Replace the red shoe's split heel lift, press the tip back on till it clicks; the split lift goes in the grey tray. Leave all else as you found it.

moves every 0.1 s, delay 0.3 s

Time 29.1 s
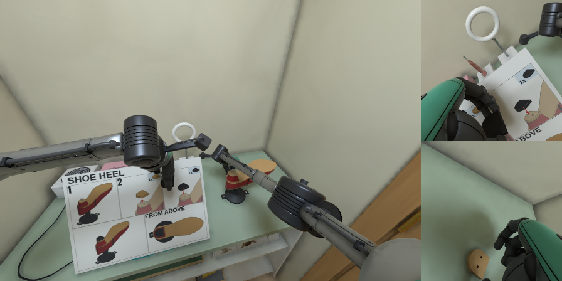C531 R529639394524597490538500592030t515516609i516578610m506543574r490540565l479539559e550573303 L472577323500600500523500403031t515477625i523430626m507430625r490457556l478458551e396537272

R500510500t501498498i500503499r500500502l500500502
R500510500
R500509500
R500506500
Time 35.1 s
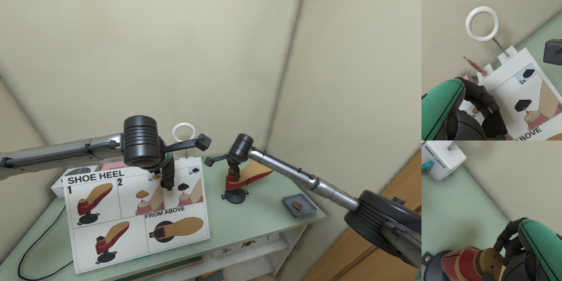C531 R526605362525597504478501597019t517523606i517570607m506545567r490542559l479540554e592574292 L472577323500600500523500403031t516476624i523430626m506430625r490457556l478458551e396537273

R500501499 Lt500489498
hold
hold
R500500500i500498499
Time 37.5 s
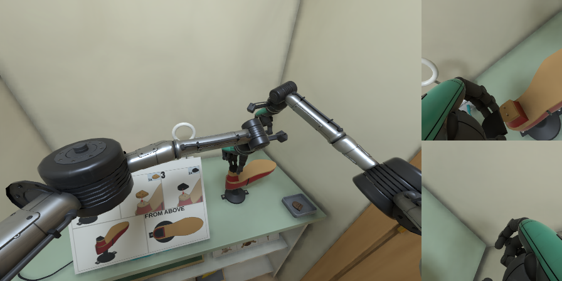C531 R562572393524597505478501597028t516518606i516577608m506543574r490541565l479539559e593556298 L527592355499600498524498403031t515476624i523430626m506430625r490457556l478458551e455541291

L498503503
hold
hold
L499502500501501501500
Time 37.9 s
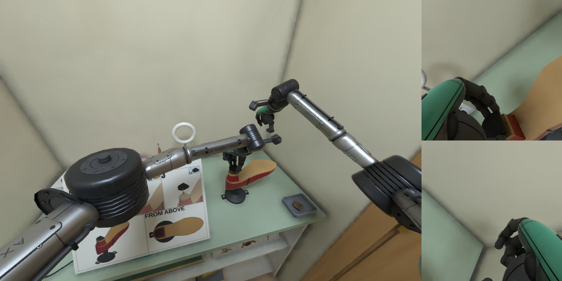C531 R563572395524597506478500597028t516518606i516577608m506543574r490540566l479539559e593555298 L528598361500600499524499403031t515476624i523430626m506430625r490457556l478458551e462545290

L499503500
L500504500501501501500
L500504500
L500506500
L500507500
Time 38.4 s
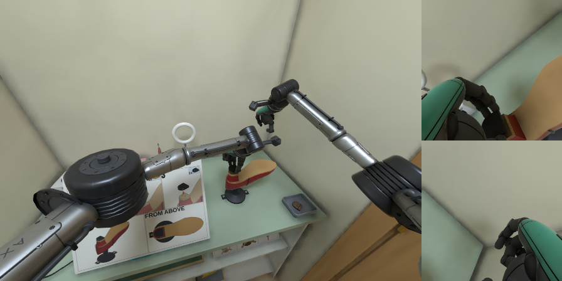C531 R563572394525597506478500597028t516518606i516577608m506543574r490540566l479539559e593555298 L528599362499600500523501403031t515476624i523430626m506430625r490457556l478458551e462546290

hold
hold
hold
L499501500t501494499i500503499m500503499
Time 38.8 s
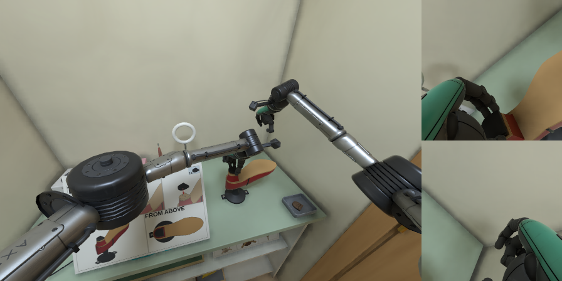C531 R563572394525597506478500597028t516518606i516577608m506543574r490540566l479539559e593555299 L528601362499600501522501403031t515476624i523430626m506430625r490457556l478458551e462547290

Lt500499500i500501500m500501500
Lt500501500i500499500m500499500
L500499500t500502500i500498500m500498500
L500492499t500502500i500497500m500497500
L500485497t500502500i500497500m500497500
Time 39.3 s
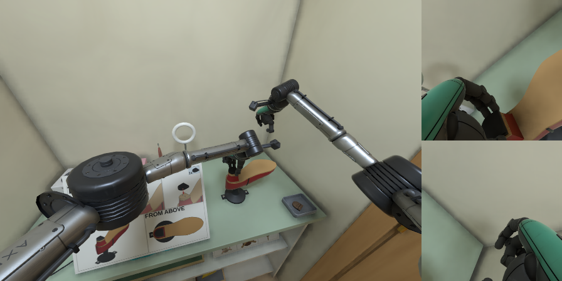C531 R563572394524597506478500597028t516518606i516577608m506543574r490540566l479539559e593555299 L528601362499600501522501403034t515478625i524429626m506429625r490457556l478458551e462547290

L501487490t500503500i500497500m500497500r500501502l500501501
L502494482r500503503l501502505
L501501481r500501505l500501503e490498502
L501506485r500501503l501501505e493499501
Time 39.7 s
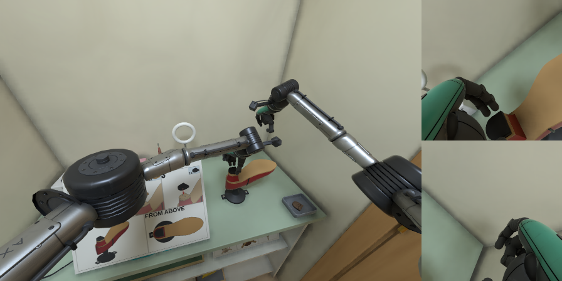C531 R563572394524597506478500597028t516518606i516577608m506543574r490540566l479539559e593555298 L528598361499600501522501403039t515480625i524426626m506426625r490457556l478458551e461546290

L500508492499500500500r500500502l501501504
L500509497r500500502
L500512499r500500502l500500502
L500515499m501500500r500500502e500512498
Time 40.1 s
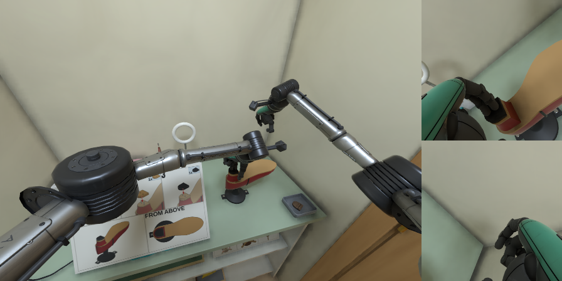C531 R563571394524597506478500597028t516518606i516577608m506543574r490540566l479539559e593555299 L528598354499600501522502403043t515482625i524424625m506424625r490459561l479460557e457545291

L500518499r500500502l500500501e501515498
R501501502 L500520499r500500502e501515498
L500521499m501499501
hold
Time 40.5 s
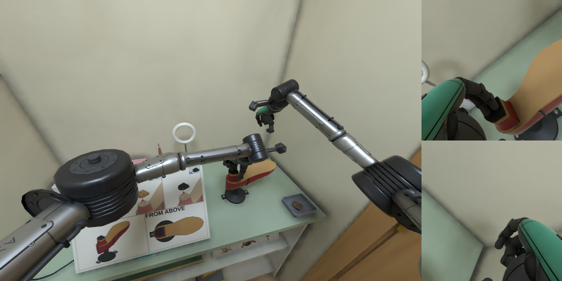C531 R563571395525597506478500597028t516518606i516577608m506543574r490540566l479539559e593555299 L528599355499600504522504403042t515482625i524424625m506425625r490459563l478460559e457547292

Lr500500501
Lm500499502
L500518499i499501502
L500510499
L499498499m501499503
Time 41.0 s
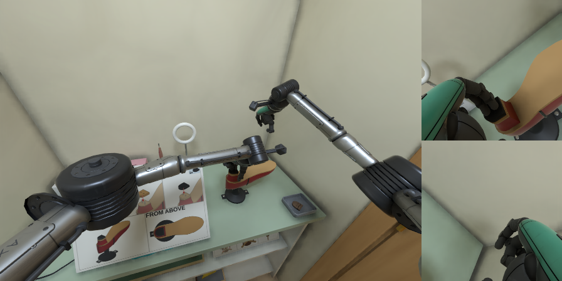C531 R563571395525597506478500597028t516518606i516577608m506543574r490540566l479539559e594555300 L528599355499600506523506403042t515482625i524424624m506425624r490459565l478461559e457548292

L494481497
L487465492i500502500
L473466481498500499500i500500499m500501499
L461477471m499501498e452491501
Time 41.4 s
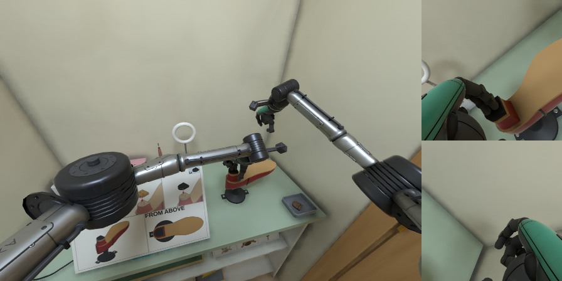C531 R563572394524597505478500597028t516518606i516577608m506543574r490540566l479539559e593555298 L527596353499600502522502403043t515482625i523425626m507423627r490459566l478461559e455547291

L455486468i500499499e447494497
L454489468e448496493
L454490469e449498489
L454490469e450498485
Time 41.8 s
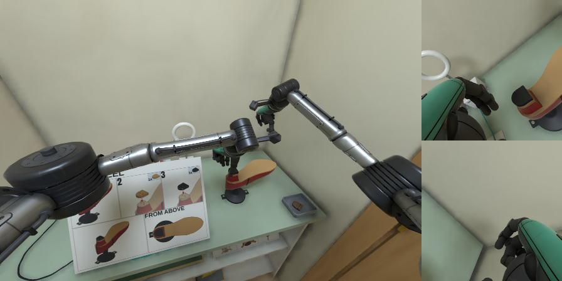C531 R563571394524597506478500597028t516518606i516577608m506543574r490540566l479539559e593555299 L516586345500600501522501402042t515482625i523425625m506425626r490459566l478461559e443543292

L456490469498500500500e455498483
L459491470e458498481
L467493477499500500500
L478495485
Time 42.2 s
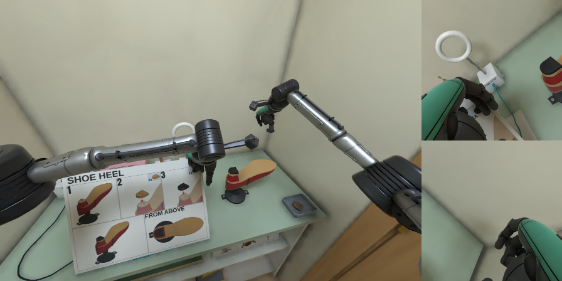C531 R563572394524597506478500597028t516518606i516577608m506543574r490540566l479539559e593555298 L494581330500600501522501402042t515482625i523424625m506425625r490459566l478461559e416542286

L490498493
hold
L500500500
hold
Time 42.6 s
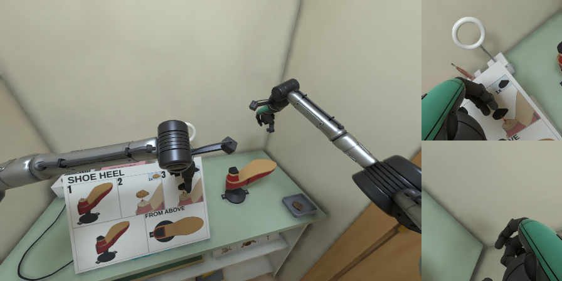C531 R563571394525597506478500597028t516518606i516577608m506543574r490540566l479539559e594555299 L484579323500600501522501402042t515482625i523424625m506425625r490459566l478461559e406542280

hold
hold
hold
L499500500
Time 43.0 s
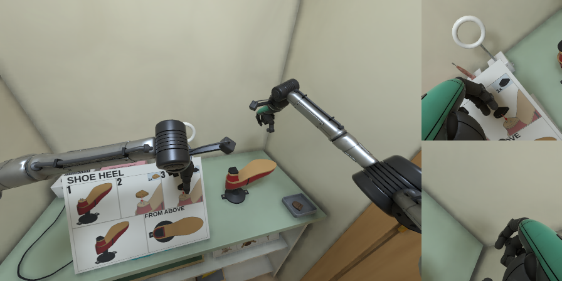C531 R563571394524597506478500597028t516518606i516577608m506543574r490540566l479539559e593555298 L484579323500600500522500402042t515482625i523424625m506425625r490459566l478461559e406542280

hold
hold
hold
hold
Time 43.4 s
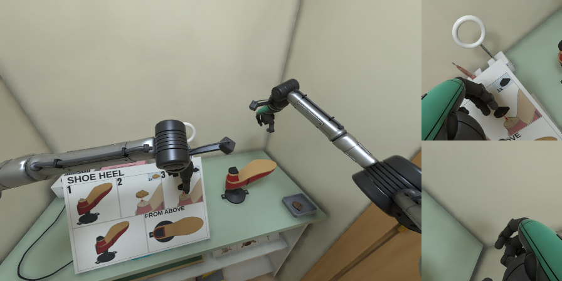C531 R563571394525597506478500597028t516518606i516577608m506543574r490540566l479539559e593555298 L484579323500600500522500402042t515482625i523424625m506425625r490459566l478461559e406542280

hold
hold
hold
hold
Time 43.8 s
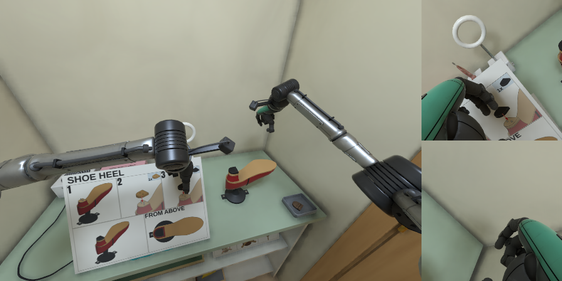C531 R563571394525597506478500597028t516518606i516577608m506543574r490540566l479539559e593555298 L484579323500600500522500402042t515482625i523424625m506425625r490459566l478461559e406542280

done
